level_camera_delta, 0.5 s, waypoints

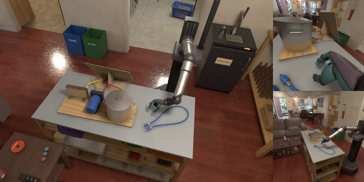R 190 1253 907, -43 86 -29, -65 -7 76, 30, tips 15 24 125, 23 69 125, 6 69 125, -10 40 66, -21 39 60. Base. Camera 1325, 3 75 66, 100 -4 0

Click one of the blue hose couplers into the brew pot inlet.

R499502498500500500501t500500500i500500500r500500500l500500500 B583491506
